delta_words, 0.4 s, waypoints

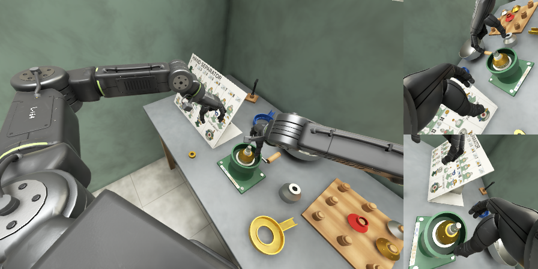R 183 451 328, -2 100 -1, 10 1 100, 69, tips 13 -2 104, 20 80 105, 5 80 105, -9 34 53, -18 33 48. L 36 416 411, 0 100 0, -98 0 -21, 46, tips 12 -10 105, 20 -68 105, 5 -69 105, -8 -34 55, -18 -33 50. Base. Head 28 50. Camera 1417, 0 77 63, 100 0 0

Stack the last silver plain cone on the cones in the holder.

R right 151 down 20 near 73 cw 3 close 1t500500500i500500500m500500500r500500502l500500501 L right 1 tipaway 0t500500500i500500500l500500500 B500500500
